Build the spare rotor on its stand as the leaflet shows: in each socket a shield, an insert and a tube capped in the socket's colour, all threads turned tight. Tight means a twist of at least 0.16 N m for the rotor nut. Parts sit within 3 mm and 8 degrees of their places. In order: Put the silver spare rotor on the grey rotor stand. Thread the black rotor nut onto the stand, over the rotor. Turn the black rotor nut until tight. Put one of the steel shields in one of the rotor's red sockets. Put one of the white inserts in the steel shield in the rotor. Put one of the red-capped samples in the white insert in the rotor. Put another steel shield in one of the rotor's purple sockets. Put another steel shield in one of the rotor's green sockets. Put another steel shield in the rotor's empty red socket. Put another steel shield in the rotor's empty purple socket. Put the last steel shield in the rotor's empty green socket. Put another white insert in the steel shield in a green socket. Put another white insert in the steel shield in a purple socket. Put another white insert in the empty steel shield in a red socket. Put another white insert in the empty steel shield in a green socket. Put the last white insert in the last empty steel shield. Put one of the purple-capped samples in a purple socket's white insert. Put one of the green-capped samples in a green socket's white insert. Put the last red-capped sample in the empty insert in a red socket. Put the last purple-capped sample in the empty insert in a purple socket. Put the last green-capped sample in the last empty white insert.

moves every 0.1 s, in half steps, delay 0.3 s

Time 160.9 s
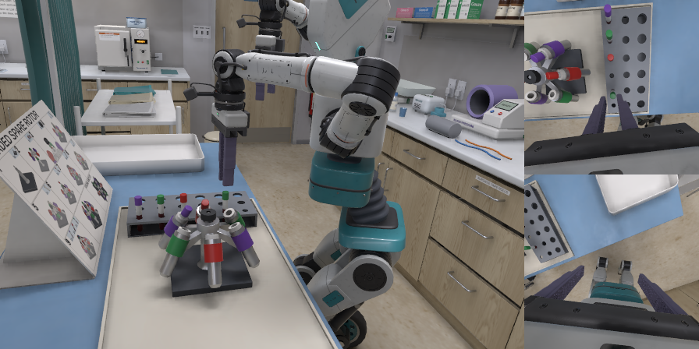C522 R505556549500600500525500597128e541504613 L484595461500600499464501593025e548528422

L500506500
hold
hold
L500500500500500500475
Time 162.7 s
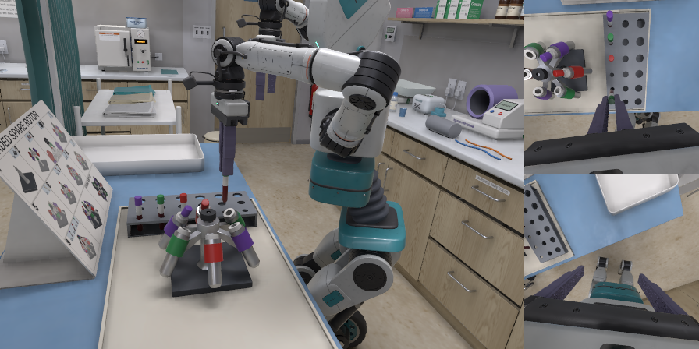C522 R505556549500600500525500597128e541503613 L484581459498600498462501593014e551522425

L486474394478488524500e550510496
L486482394477488526500
L484486393476486527500
L487502404478488524500
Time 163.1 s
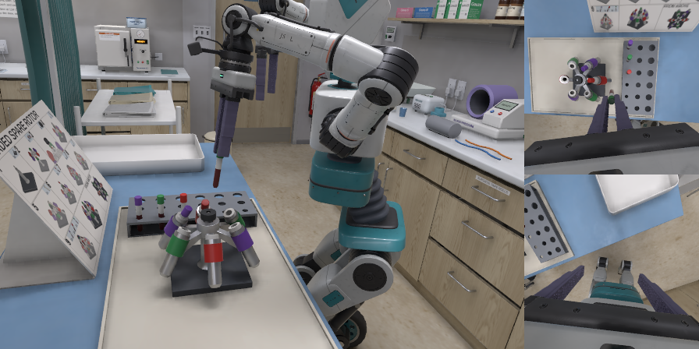C522 R505556549500600500525500597128e541503613 L481569441484598486455505589014e561524425

L489526424482490517500
L493540448487494513500
L495544471493496507500
L499532487498498503500
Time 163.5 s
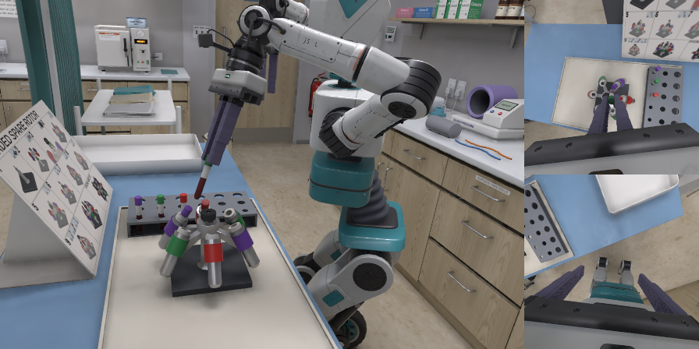C522 R505556549500600500525500597128e541503613 L478568420469590469446510583014e570530423

L498516496499500502500
hold
hold
L499504497
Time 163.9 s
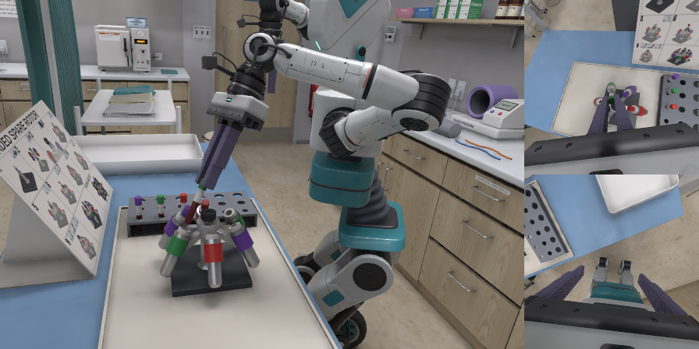C522 R505556549500600500525500597128e541503613 L477576414465587464443510582014e573533422

L496508495
L494514494
L494520491498500499500
L489530488
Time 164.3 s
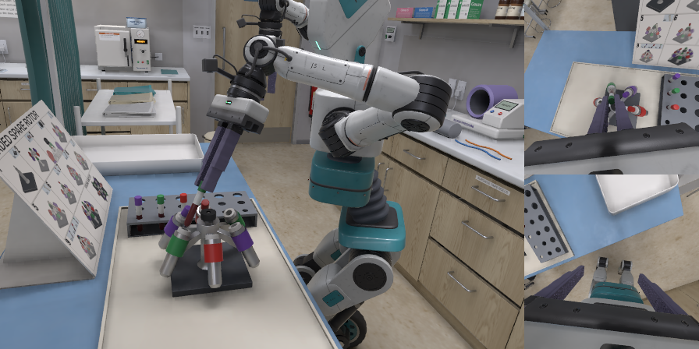C522 R505556549500600500525500597128e541503613 L477577413465586464443511582014e573533422

L484540485499500502500
L483546482498500503500
L483544482
L487536487497500501500
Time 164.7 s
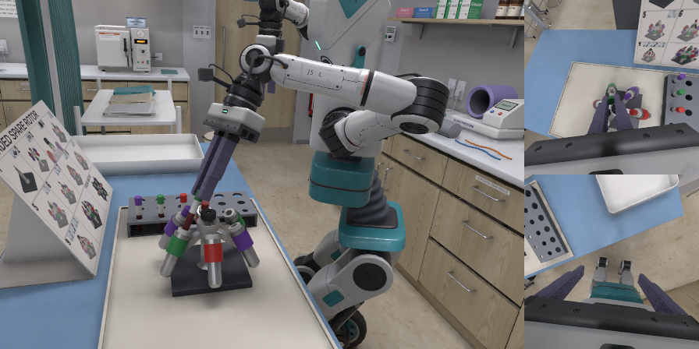C522 R505556549500600500525500597128e541503613 L474583410465586464443511581014e571534420

L491524492
L496512495
hold
hold
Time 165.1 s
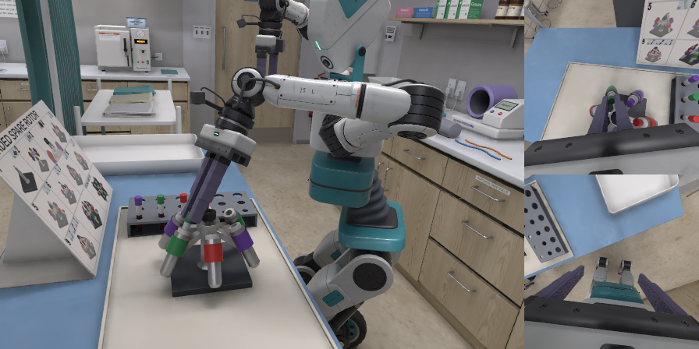C522 R505556549500600500525500597128e541503613 L471591408464585462443512581014e569536419

hold
L498502499500500500511
hold
hold
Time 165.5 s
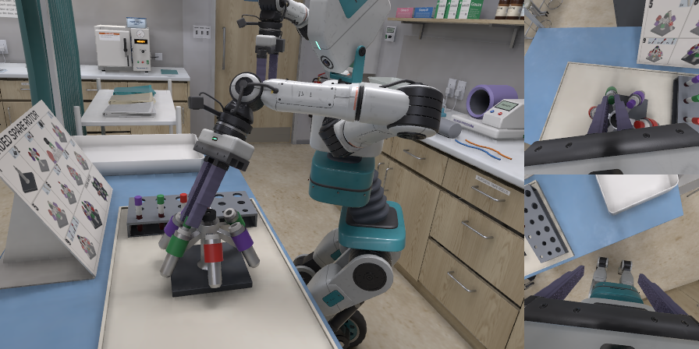C522 R505556549500600500525500597128e541503613 L471591407464585462443512581014e569536419

hold
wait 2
L502486504
L506464509
L505452522506492499500
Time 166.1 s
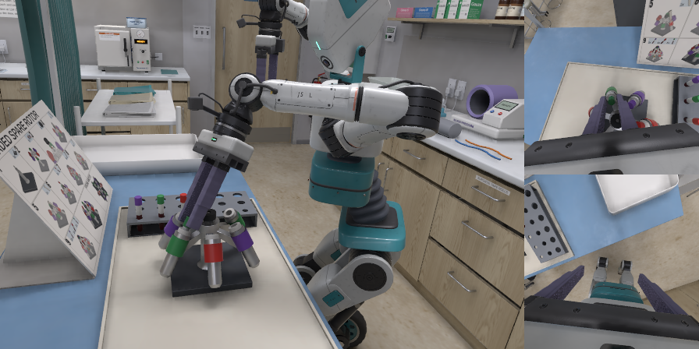C522 R505556549500600500525500597128e541503613 L471592407464585462443512581025e569536419

L499456542512482496500
L491474556518474495500
L486496560519470493500e440482502
L483508560520470494500e437482506
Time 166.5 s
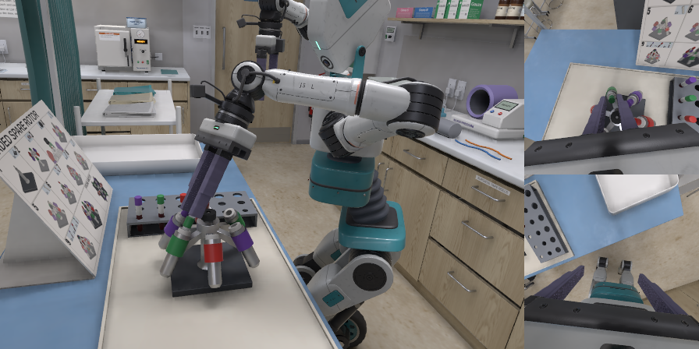C522 R505556549500600500525500597128e541503613 L472584411466587463440510579025e566534420

L482512562520470494500
L483512560520470494500
L482512562520470494500
L481510561522470495500
